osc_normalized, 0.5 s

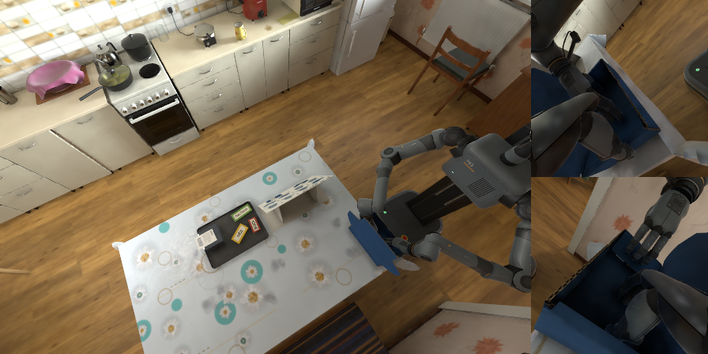R 596 -32 20, 8 1 -100, -4 100 1, 47, tips 17 15 124, 26 78 125, 6 78 124, -15 79 121. L 544 125 75, 14 25 -96, -13 96 23, 53, tips 17 -18 126, 27 -81 126, 6 -92 125, -17 -94 121. Base. Camera 1182 35 1403, -13 -43 -89, -90 42 -7

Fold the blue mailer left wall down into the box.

[0.000, 0.000, 0.000, 0.000, 0.000, 0.000, -0.03, 0.000, 0.000, 0.000, 0.000, 0.000, 0.000, 0.000, 0.000, 0.000, 0.000, 0.000, 0.000, 0.002, -0.024, -0.056, -0.019, 0.016, 0.005, 0.33, -0.004, -0.015, -0.019, 0.000, 0.039, -0.010, 0.000, 0.040, -0.006, 0.003, 0.054, 0.000, 0.000, 0.000, 0.002]
